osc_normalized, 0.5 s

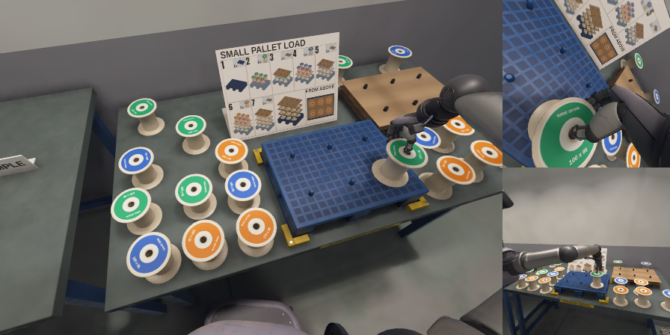R 547 -363 158, -27 -17 -95, 90 31 -32, 27, tips 12 12 105, 17 54 105, 3 49 105, -10 50 102. Base. Camera 122 3 635, 57 4 -82, 7 -100 0

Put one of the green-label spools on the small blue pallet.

[0.011, 0.003, 0.108, 0.000, 0.000, 0.000, -0.39, 0.000, -0.041, -0.001, 0.000, 0.074, 0.000, -0.001, 0.105, 0.001, 0.000, 0.112, 0.006, 0.000, 0.000, 0.000]
